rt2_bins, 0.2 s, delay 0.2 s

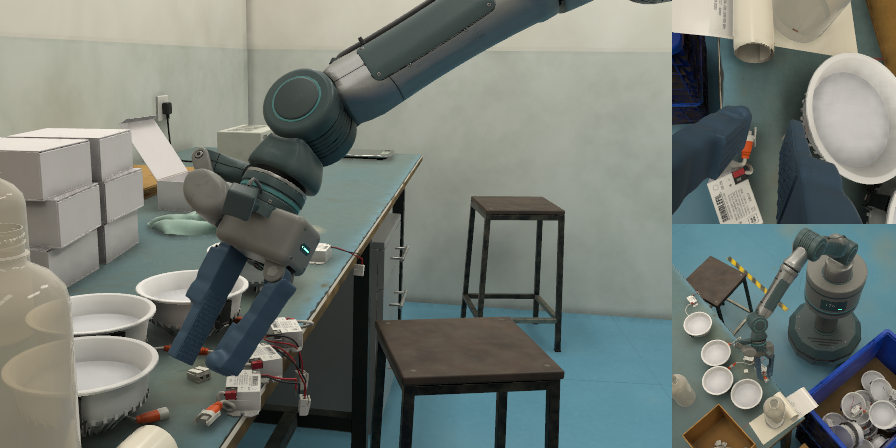R 718 -331 67, 58 10 -81, 40 -90 18, 27. Camera 967 272 325, -55 -81 -21, -83 56 1

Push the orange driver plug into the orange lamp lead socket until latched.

0 127 128 125 132 127 126 178
